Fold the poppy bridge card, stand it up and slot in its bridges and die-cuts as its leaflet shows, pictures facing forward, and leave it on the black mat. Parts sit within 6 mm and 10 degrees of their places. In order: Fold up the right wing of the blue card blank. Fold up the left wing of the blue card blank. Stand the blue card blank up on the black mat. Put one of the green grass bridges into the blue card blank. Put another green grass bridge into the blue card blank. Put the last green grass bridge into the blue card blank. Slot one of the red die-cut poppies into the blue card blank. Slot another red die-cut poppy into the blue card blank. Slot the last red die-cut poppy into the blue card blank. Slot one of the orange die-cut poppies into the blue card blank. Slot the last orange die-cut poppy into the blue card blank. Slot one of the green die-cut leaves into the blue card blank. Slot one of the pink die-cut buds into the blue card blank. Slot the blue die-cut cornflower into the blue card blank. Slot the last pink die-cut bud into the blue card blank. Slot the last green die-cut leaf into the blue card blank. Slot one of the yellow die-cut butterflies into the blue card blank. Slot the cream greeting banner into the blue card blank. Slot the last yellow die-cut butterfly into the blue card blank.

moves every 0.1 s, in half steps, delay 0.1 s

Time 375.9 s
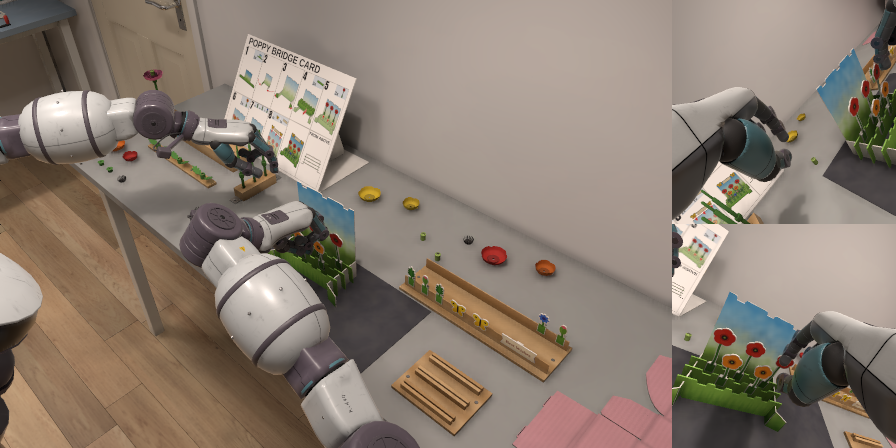C540 R481698467533591526575458552000t524560648i530596655m509555593e507697350 L447693532537593507409537484000t524440649i530404655m508446593e294654497

R590514463502498491500e537500415
R600524493500500497500e524502435
R600528513e516502452
R597528521e513502462
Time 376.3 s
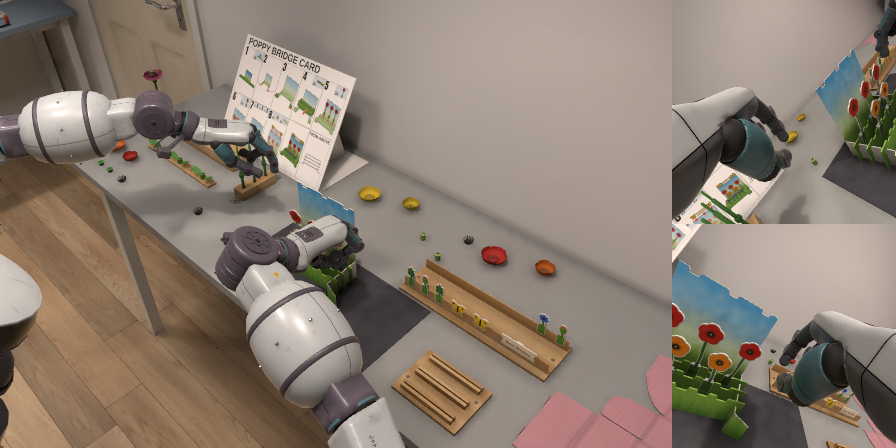C540 R499702462537589526572455552000t524560648i530596655m509555593e512696337 L448693532536593507408537484000t524440649i530404655m508446593e294654497

R599528522e511502468
R598528519e509502472
R586530512e505504474
R569530505e504508475
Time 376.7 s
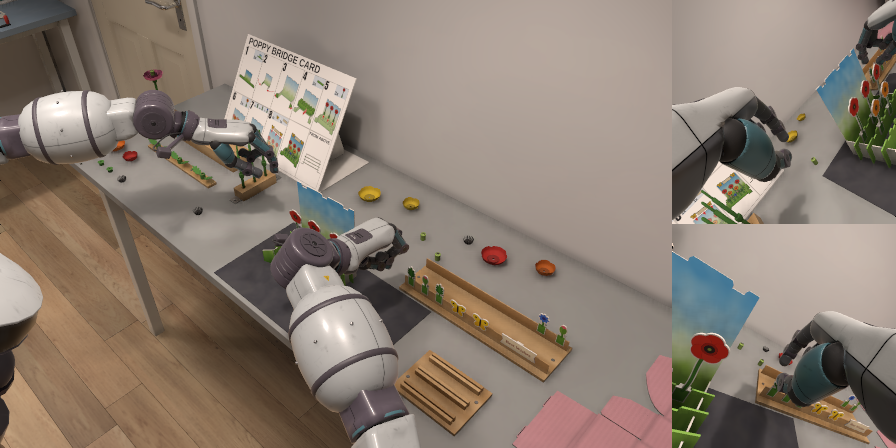C540 R520708466536590526573456553000t524560648i530596655m509555593e514696331 L448693532536593507408537484000t524440649i530404655m508446593e294655497

R540518500
R513506500
hold
hold
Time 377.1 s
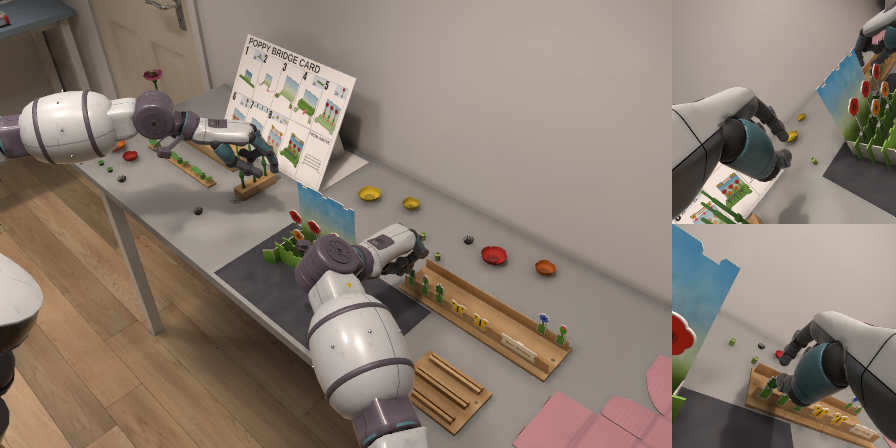C540 R527711466536589526572455552000t524560648i530596655m509555593e514697328 L448693532536593507408537484000t524440649i530404655m508446593e294655497

hold
hold
R506518499
R510534497501498498500
R507540498
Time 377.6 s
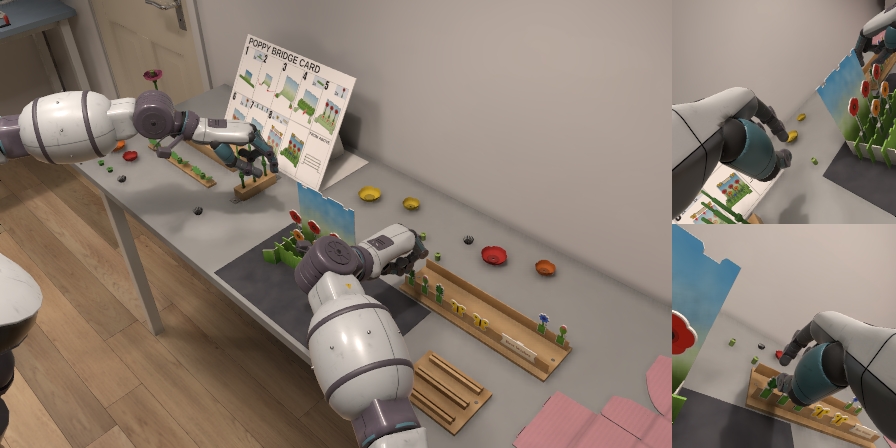C540 R528712466537589526572455552000t524560648i530596655m509555593e514698327 L447693532536593507408537484000t524440649i530404655m508446593e294654497

R501534498e496514492
R500520500e498504496
hold
hold
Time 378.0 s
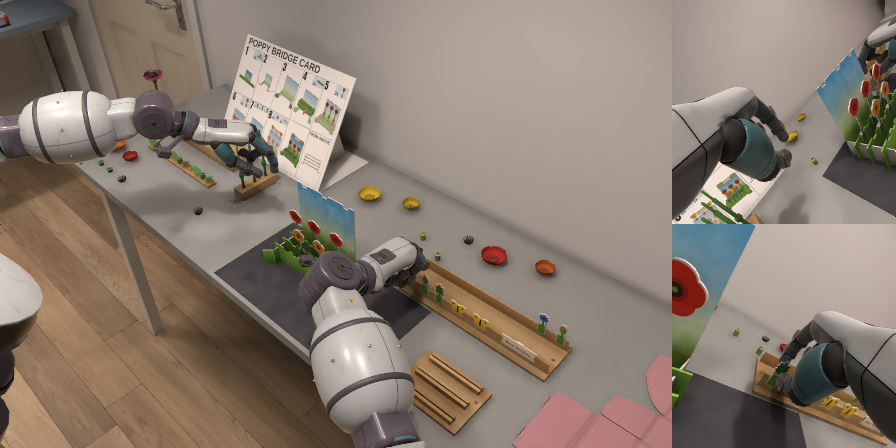C540 R528719466537589527572454553000t524560648i530596655m509555593e513701325 L448693532536593507408537484000t524440649i530404655m508446593e294654497

R501502498
hold
R500500500
Rt503511495i501497501
hold
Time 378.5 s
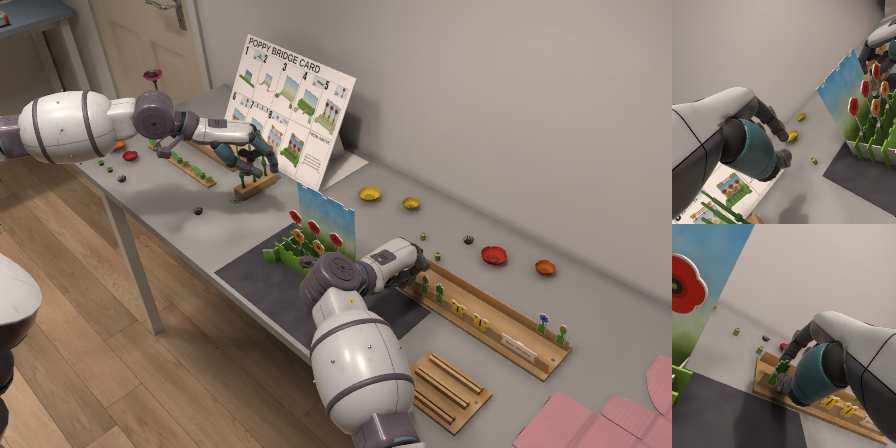C540 R529720466537589527572454553000t524560648i530596655m509555593e513701325 L448693532536593507408537484000t524440649i530404655m508446593e294654497

Rt503511494i501497500
Rt503510494i500495500
Rt502508495
Rt501506496i499496500
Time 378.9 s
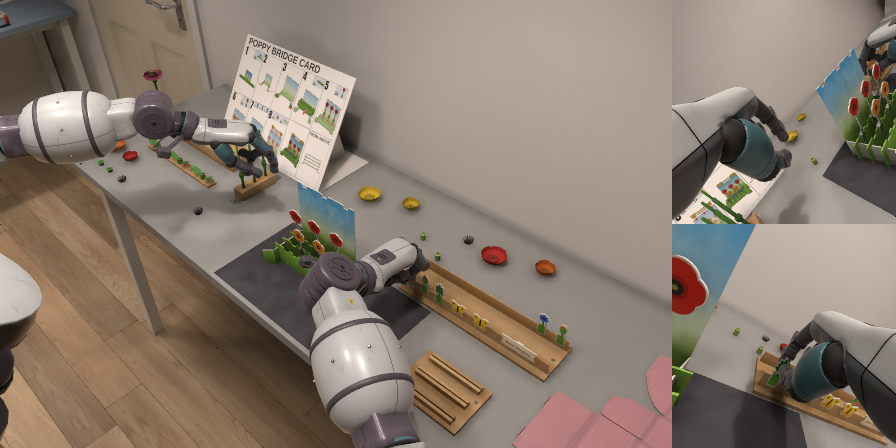C540 R529720466537589527572454553000t527572642i531592655m509555593e513701325 L448693532536593507408537484000t524440649i530404655m508446593e294654497

Rt500506497i499495500
Rt499504498
hold
Rt500504498
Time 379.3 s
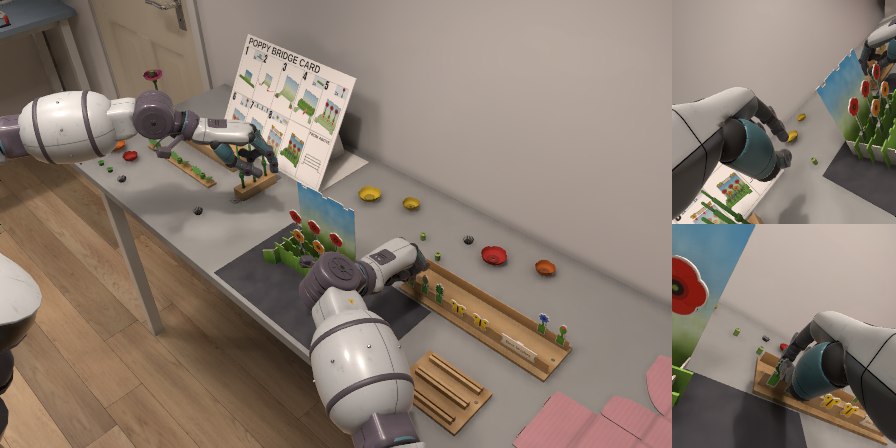C540 R528720466537589527572454553000t527575640i530590656m509555593e513701325 L447693532536593507408537484000t524440649i530404655m508446593e294654497

Rt500504499
Ri500496499
hold
R502496501
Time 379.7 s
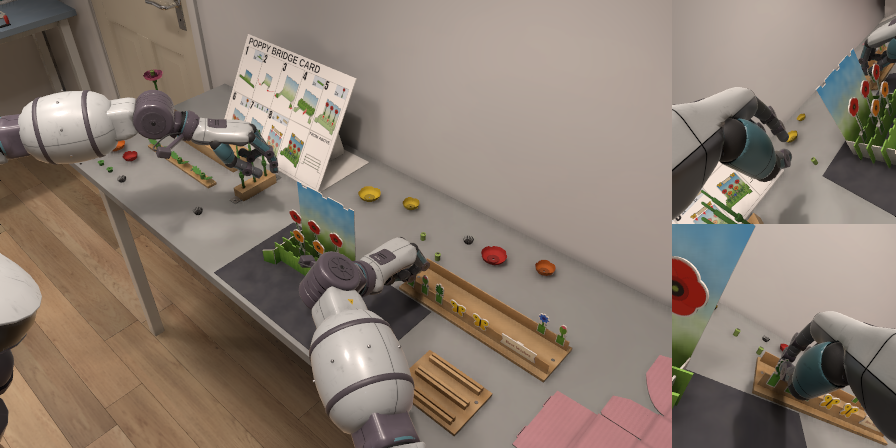C540 R528719466537589527572454553000t527576641i530590656m509555593e513701325 L447693532536593507408537484000t524440649i530404655m508446593e294654497

R502486501
R500476500
R500472500
R485466494
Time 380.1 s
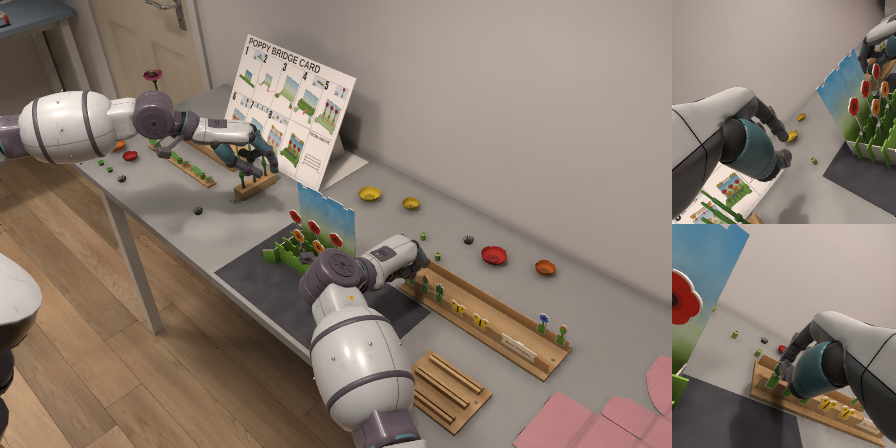C540 R529717466537589527572454553000t527576642i530589655m509555593e514700325 L448693532536593507408537484000t524440649i530404655m508446593e294654497

R458452479501500498500e508484496
R430456473501498498500e508486496
R410478473502498497500e499502504
R398496476502498497500e492514511
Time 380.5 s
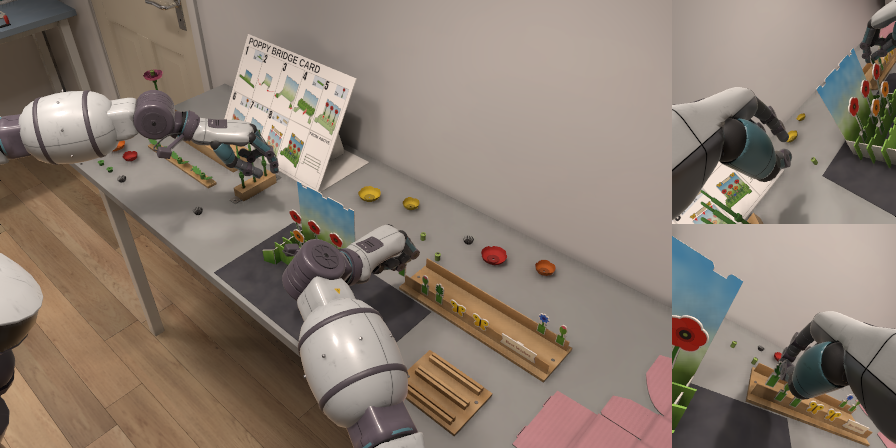C540 R518707462538588529571453553000t527576642i530589656m509555593e515698325 L448693532536593507408537484000t524440649i530404655m508446593e294655497

R396502479502496497500e487518518
R395502483501496496500e485518526
R394504488501498496500e483516540
R395502506500498497500e477514558
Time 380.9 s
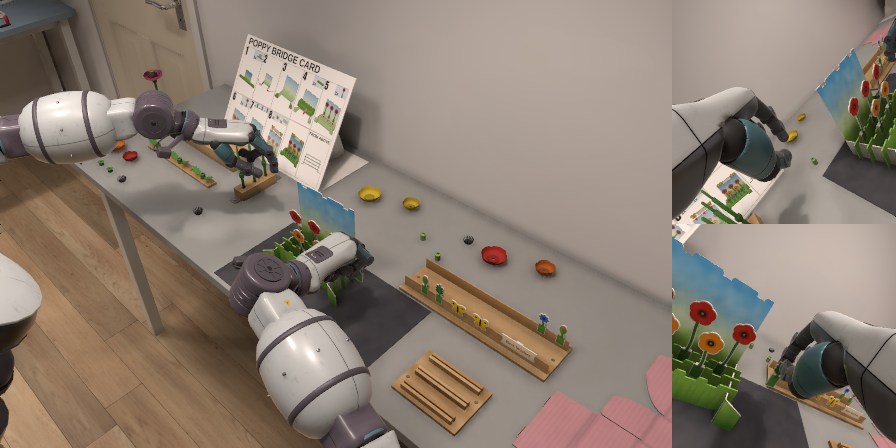C540 R495707458540586532567449553000t527576642i530589656m509555593e512702330 L448693532536593507408537484000t524440649i530404655m508446593e294654497

R398502526e469512577
R403502545e461508591
R414502561500500500500e455504596
R424502571e452502594
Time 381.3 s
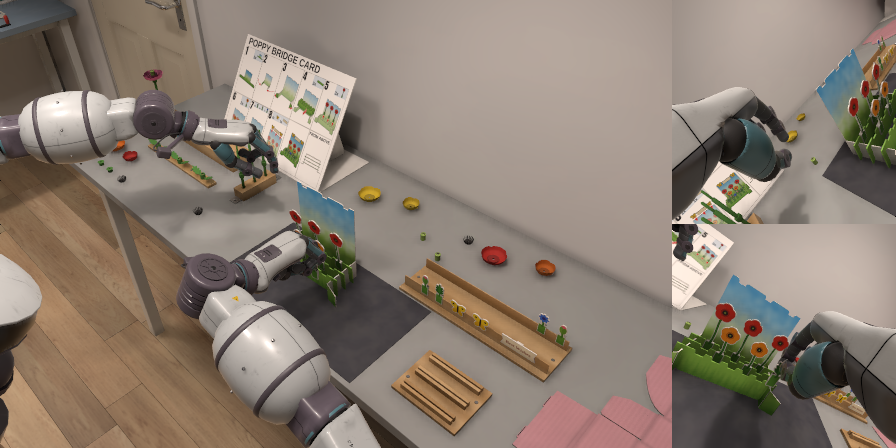C540 R476707463540586533567448554000t527576642i530589656m509555593e506704344 L448693532536593507408537484000t524440649i530404655m508446593e294654497

R434504578e450498590
R454510578e455496573
R482518574e467498550
R502516554
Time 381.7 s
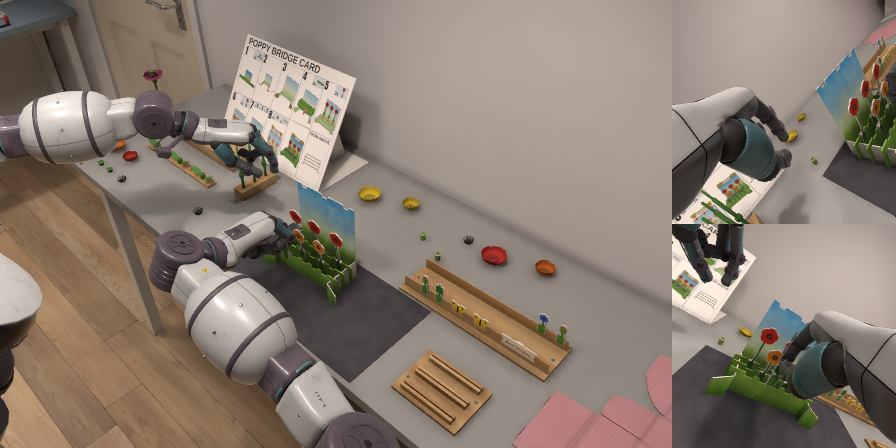C540 R463708480540586532567448554000t527576642i530589656m509555593e496703363 L447693532536593507408537484000t524440649i530404655m508446593e294654497

R505508524
hold
hold
hold
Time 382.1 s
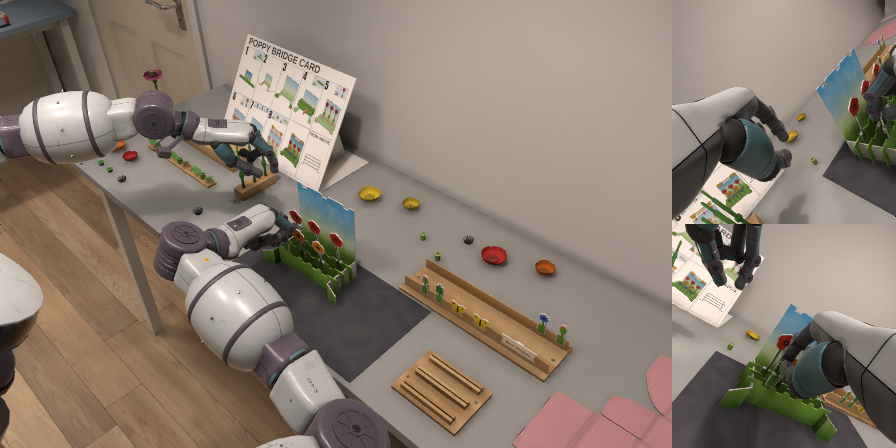C540 R463710487540586532567448554000t527576642i530589656m509555593e493704367 L448693532536593507408537484000t524440649i530404655m508446593e294655497

hold
hold
R497498500500508503500e499480514
R493496502500516503500e496460529
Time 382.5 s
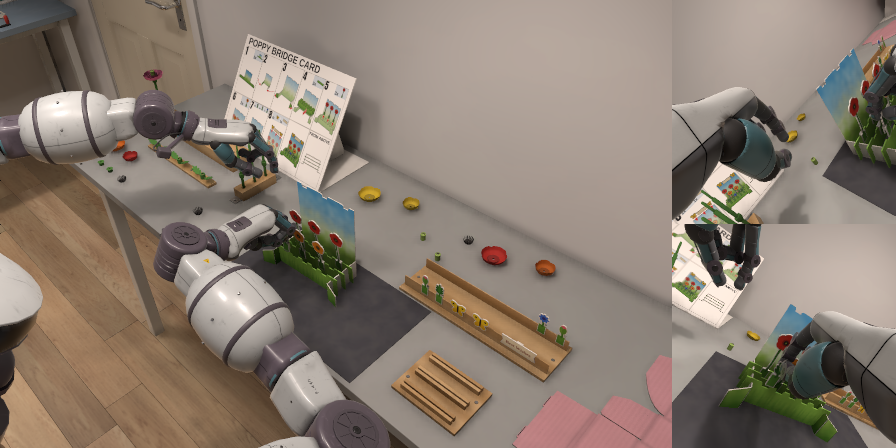C540 R463711487540585533567448554000t527576642i530589656m509555593e493704367 L448693532536593507408537484000t524440649i530404655m508446593e294655497

R492496504499518504500e492458534
R492498504501518506500e493458532
R494504501500512503500e499466522
R497506500e503474510
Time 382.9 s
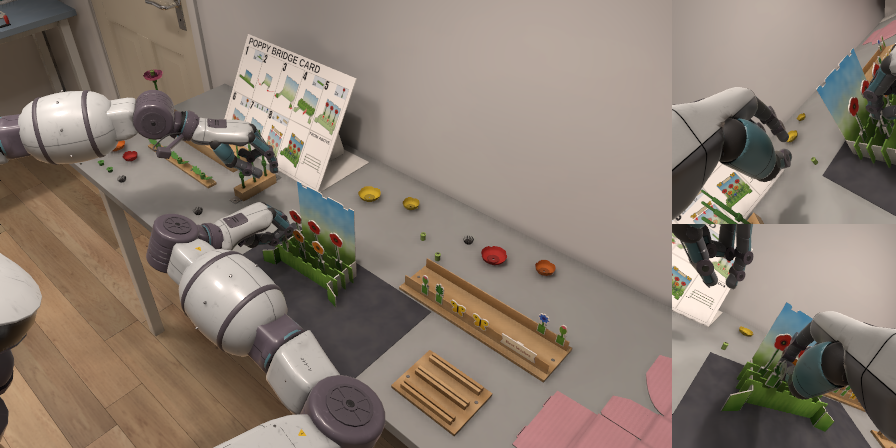C540 R461710487541586528575450543000t527576642i530589656m509555593e492693374 L447693532536593507408537484000t524440649i530404655m508446593e294655497

R502512501e506482502
R503512502e504484501
R504510505e503490500
R507506508
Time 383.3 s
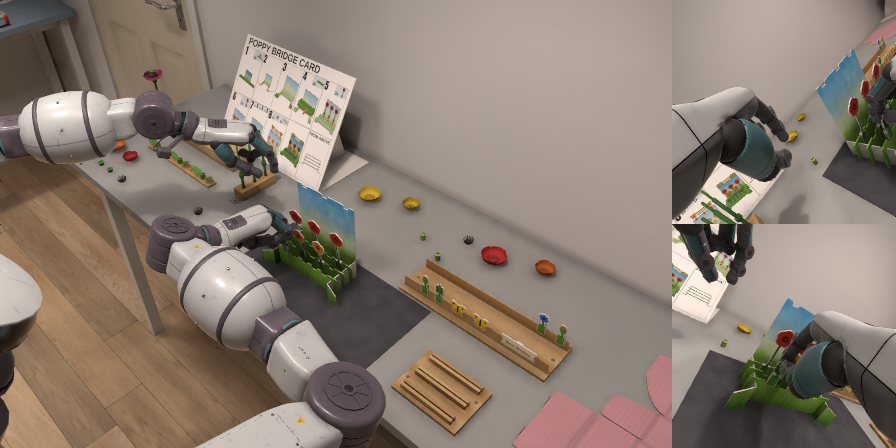C540 R462712487542587528575450543000t527576642i530589656m509555593e493691374 L448693532536593507408537484000t524440649i530404655m508446593e294654497

R504508505
R500514500
R498518499
R500518500t501501498
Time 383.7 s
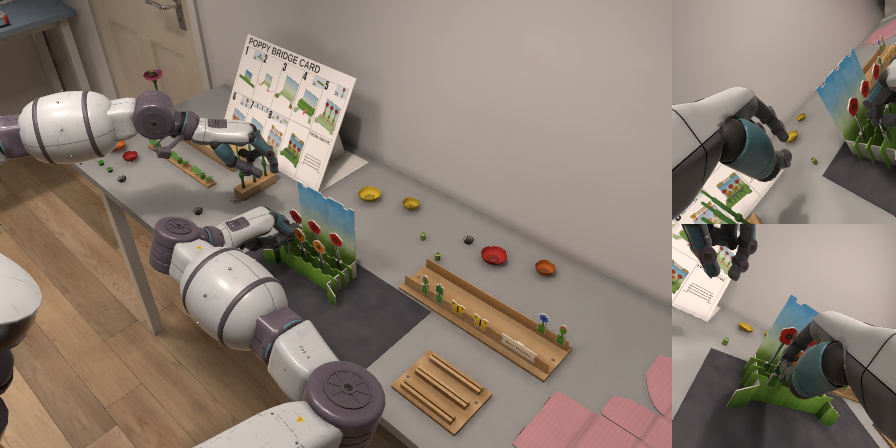C540 R462714488542587527575450543000t527576641i530589656m509555593e493691374 L448693532536593507408537484000t524440649i530404655m508446593e294654497

R500510500t502500498
Rt502499499
Rt501500499
hold
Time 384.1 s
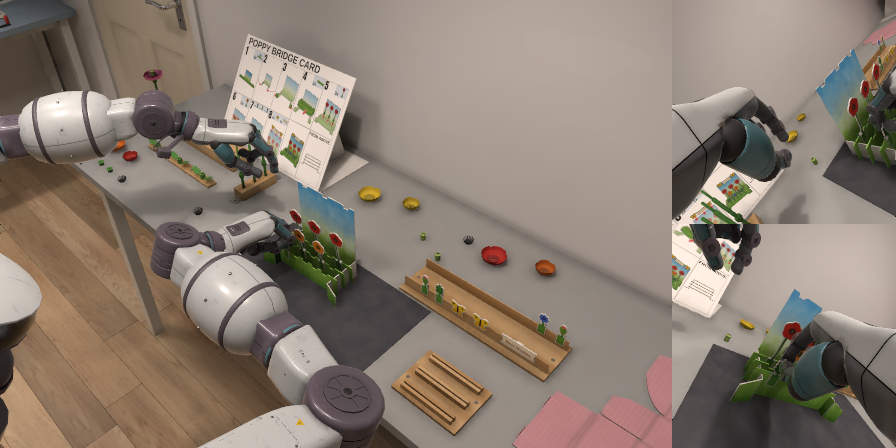C540 R462717488542587528575450543000t528575640i530588655m509555593e493692374 L448693532536593507408537484000t524440649i530404655m508446593e294654497

Rt497489506i500504500
hold
Rt496489506i500504500
Rt497492504i500504500
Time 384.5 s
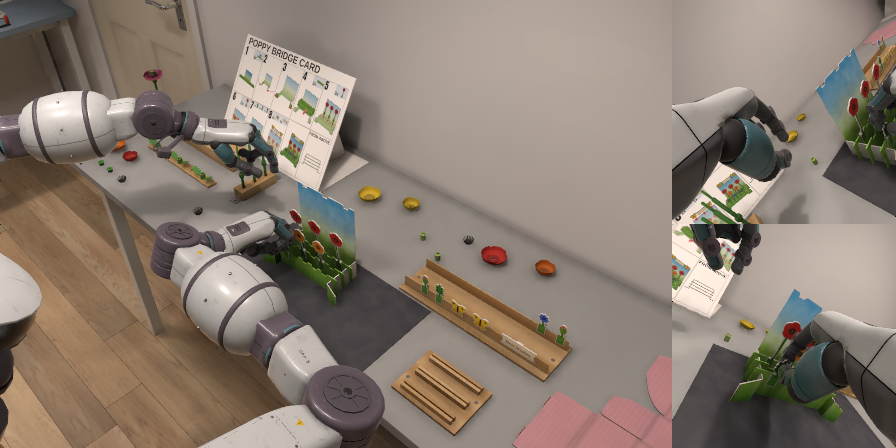C540 R462717488542587528575450543000t526567645i530591655m509555593e493693374 L448693532536593507408537484000t524440649i530404655m508446593e294654497

hold
Ri500503499
Rt500499501
hold
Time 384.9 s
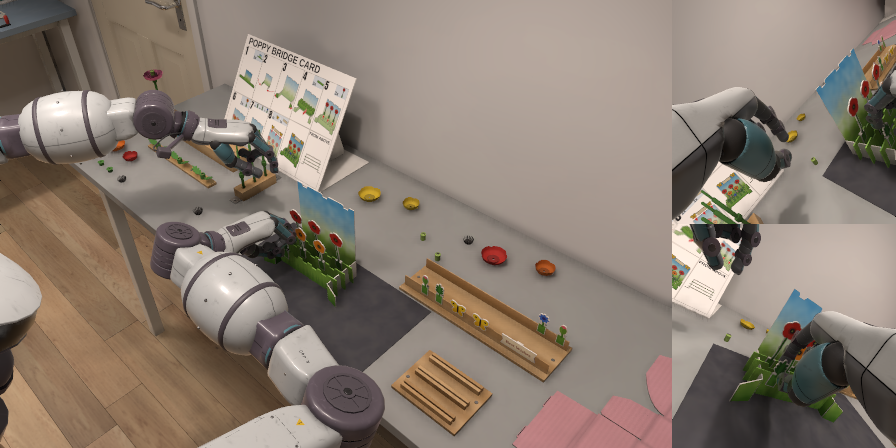C540 R462717488542587527575450543000t524560648i530595655m509555593e493693374 L448693532536593507408537484000t524440649i530404655m508446593e294654497

hold
hold
R498494496
R496486495
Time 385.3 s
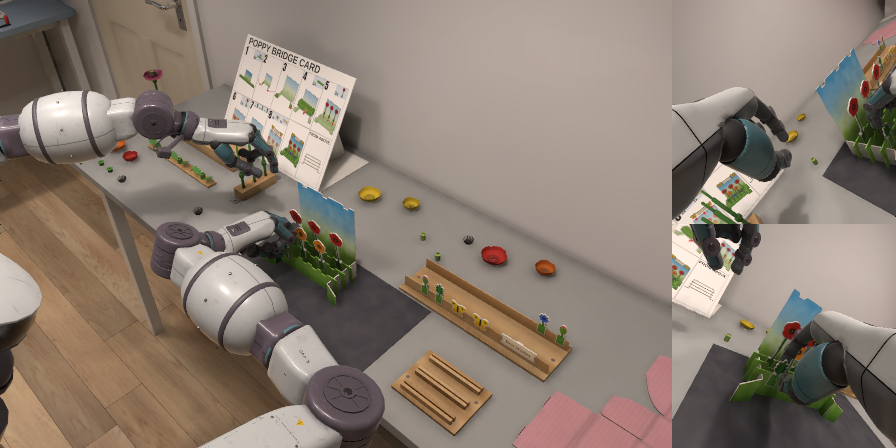C540 R462716488542587527575450543000t524559649i530596654m509555593e493692374 L448693532536593507408537484000t524440649i530404655m508446593e294654497

R498478496e505484504
R496470495
R489460472e514476495
R487456445500498500500e530450483
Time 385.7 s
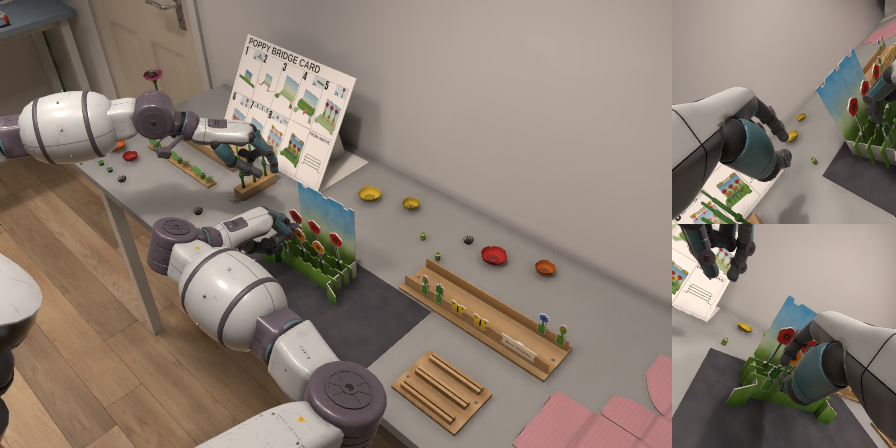C540 R462712487542587528575450543000t524559649i530596654m509555593e494690374 L448693532536593507408537484000t524440649i530404655m508446593e294655497

R516470429497496500500e549452455
R554490428494494501500e561476426
R575500431495494504500e563492407
R579502435495494504500e559494402
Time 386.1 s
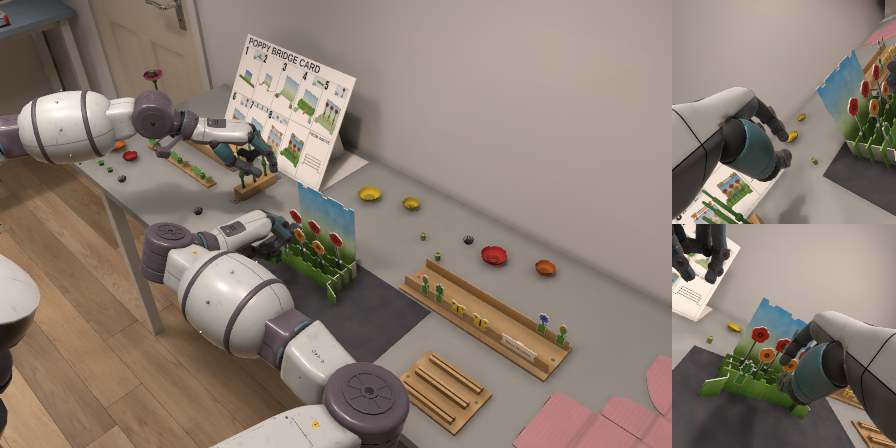C540 R465706473541587528574450546000t524559649i530596654m509555593e503682364 L447693532537593507409537484000t524440649i530404655m508446593e294654497

R583502443493492502500e553492400
R588504453493492502500e546490402
R594502468e536492412
R596504482
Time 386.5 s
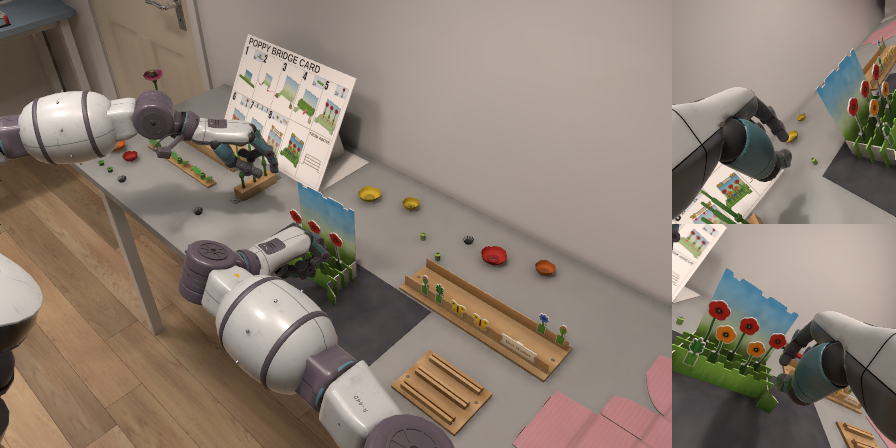C540 R483706461538589527572454552000t524559649i530596654m509555593e515680343 L447693532537593507409537484000t524440649i530404655m508446593e294655497

R598506499e516514439
R598508509e511512453
R598508513e510502460
R599506515e508494469
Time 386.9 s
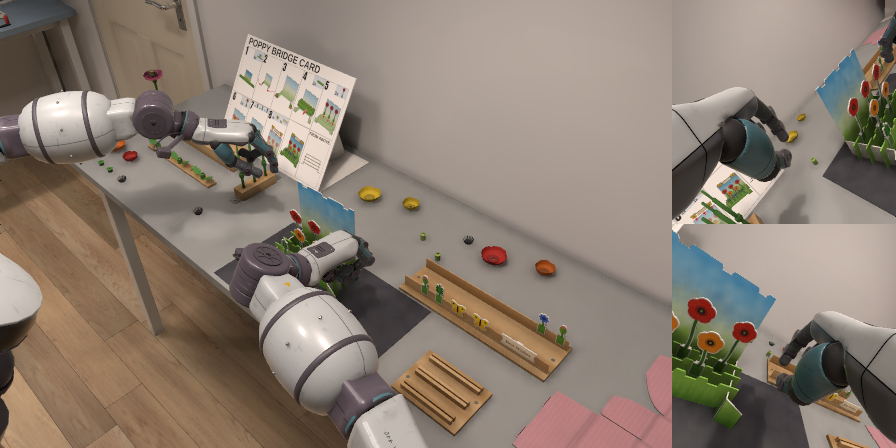C540 R504708459537589526572455553000t524559649i530596654m509555593e519682329 L448693532536593507408537484000t524440649i530404655m508446593e294654497

R598508513e507496470
R596510509e506500472
R583516500e506502469
R566518492e504504471
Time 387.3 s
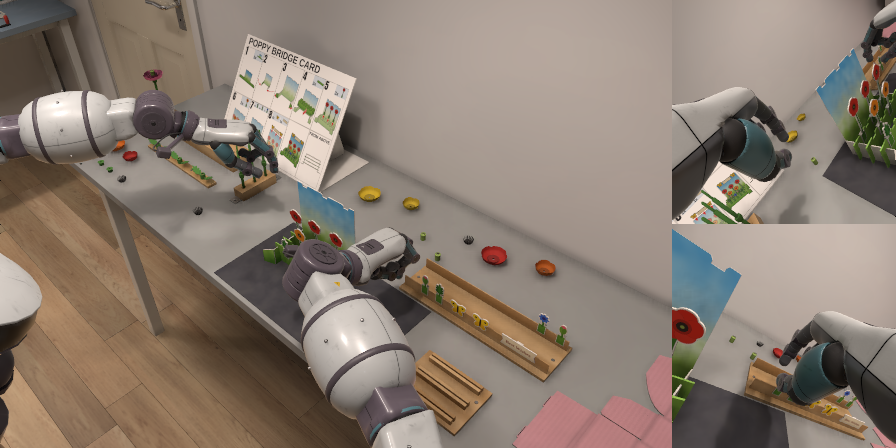C540 R525710461537589526572455553000t524559649i530596654m509555593e520681323 L447693532536593507408537484000t524440649i530404655m508446593e294654497

R536512492
R510504497
hold
hold
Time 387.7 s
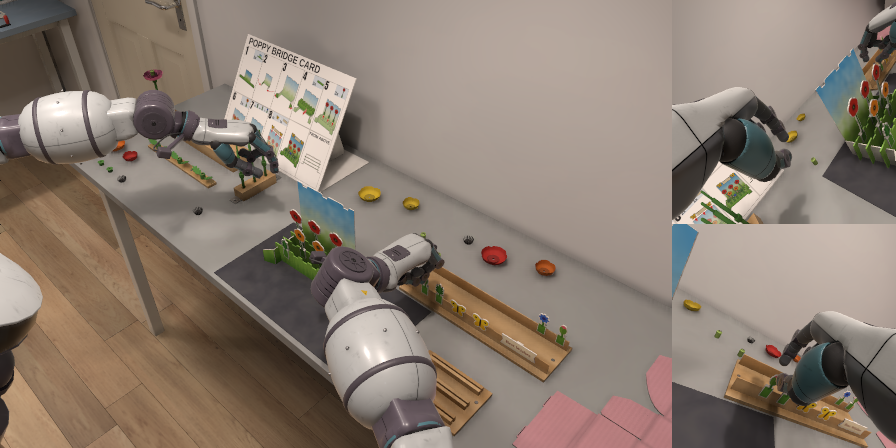C540 R534712460537589526572455552000t524559649i530596654m509555593e521681319 L448693532536593507408537484000t524440649i530404655m508446593e294654497

hold
hold
R504516498
R505532496
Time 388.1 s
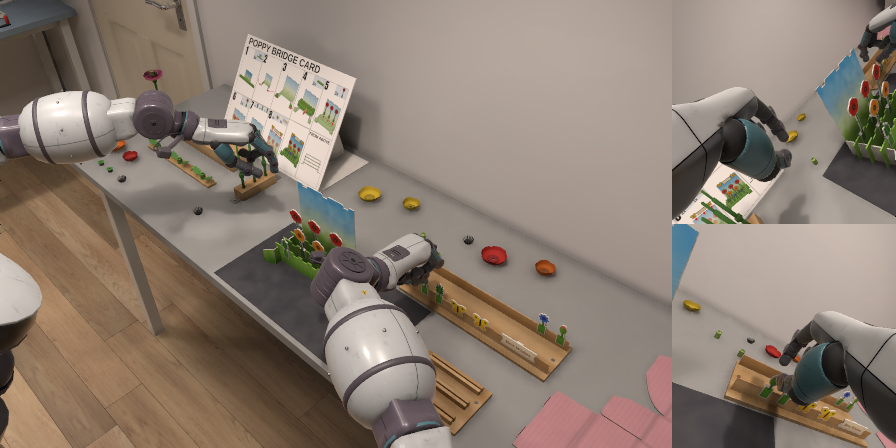C540 R534712460537589526572454552000t524559649i530596654m509555593e521681319 L448693532536593507408537484000t524440649i530404655m508446593e294654497

R504538498
R503530500
R500518500e500504497
R497506500502498501500
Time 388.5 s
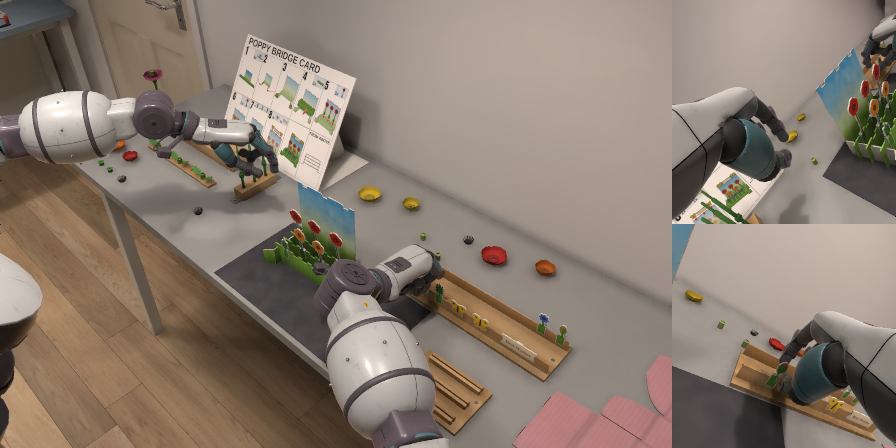C540 R535720459537589526572455552000t524559649i530596654m509555593e520686318 L448693532536593507408537484000t524440649i530404655m508446593e294654497

hold
R500500500500500500500
Rt503511495i500497501
hold
Rt502511495
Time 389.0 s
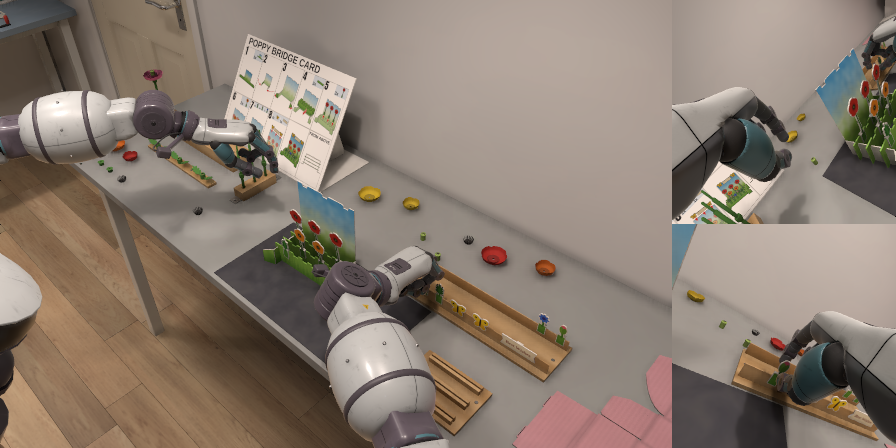C540 R535720460537589527572454553000t524561648i530596655m509555593e520685318 L448693532536593507408537484000t524440649i530404655m508446593e294654497

Rt502509494i500496500
Rt502507495i500496500
Rt502508494i500496500
Rt502510493i500496500
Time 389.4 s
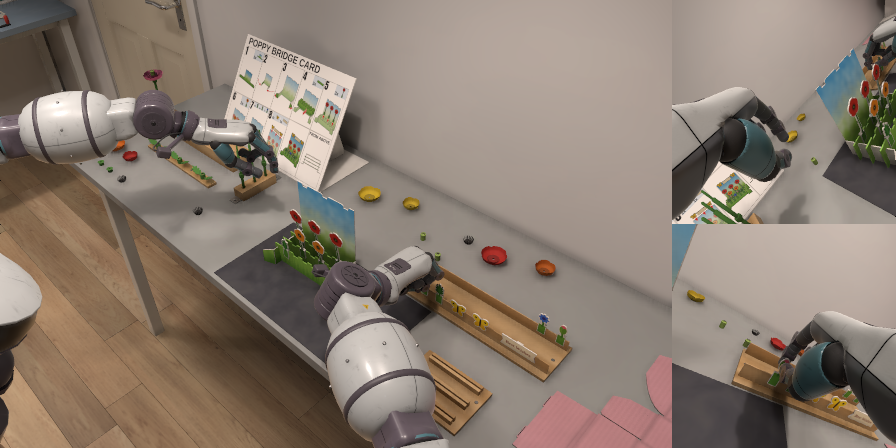C540 R535720460537589527572454553000t527574642i530591655m509555593e520685318 L448693532536593507408537484000t524440649i530404655m508446593e294654497

Rt501508495i500496500
Rt501506497i501495500
Rt500504499
hold
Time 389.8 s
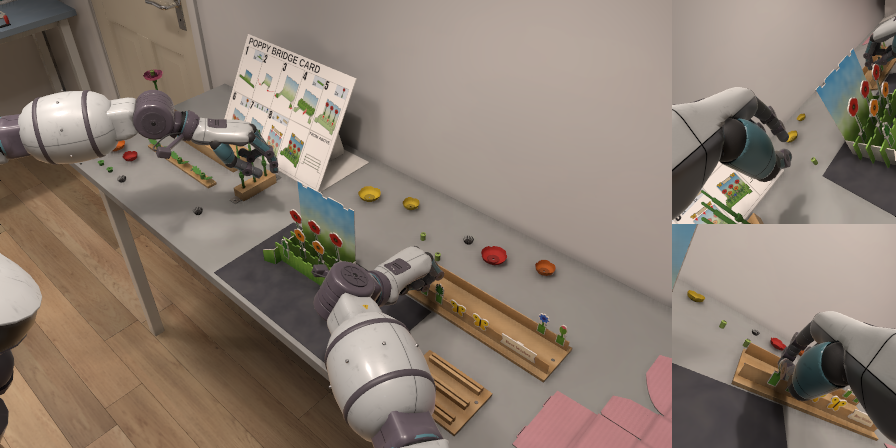C540 R535720459537589527572454553000t528577640i530590656m509555593e520685317 L447693532536593507408537484000t524440649i530404655m508446593e294654497

hold
Rt499503499
R503500500
R503492500
R502482501
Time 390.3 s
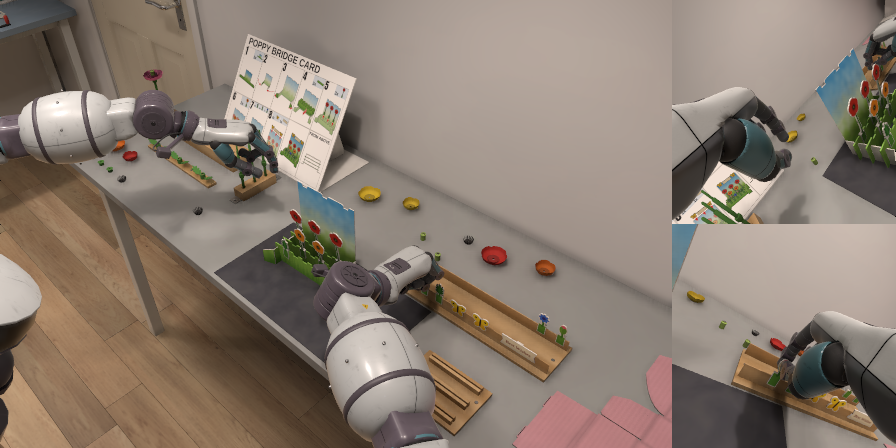C540 R535719459537589527572454552000t528576641i531590656m509555593e520685317 L447693532536593507408537484000t524440649i530404655m508446593e294654497

R500474500
R494470498
R471460488e505478496
R444450481501500498500t502500498e506478495
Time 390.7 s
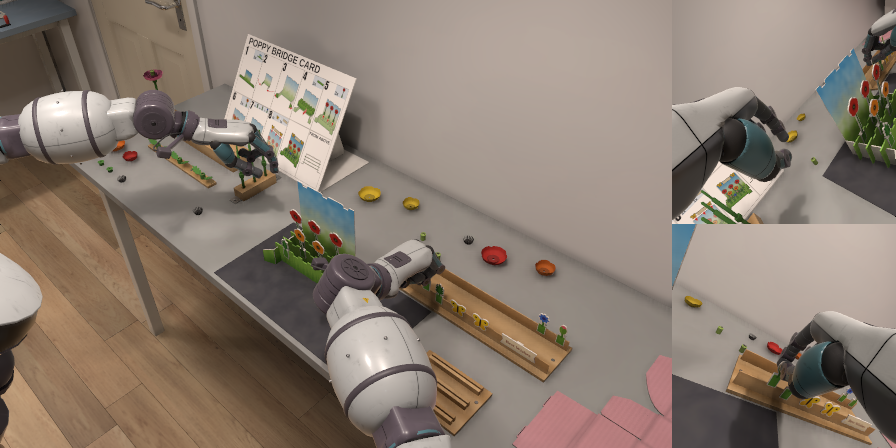C540 R534715459537589527572454553000t527576642i531589656m509555593e521683317 L448693532536593507408537484000t524440649i530404655m508446593e294654497

R418466483502498497500t502499499e501490508
R399490491502498497500t502498499e496506522
R392500497502498497500t502500498e492512534
R392502497500498497500t502502498e490512540
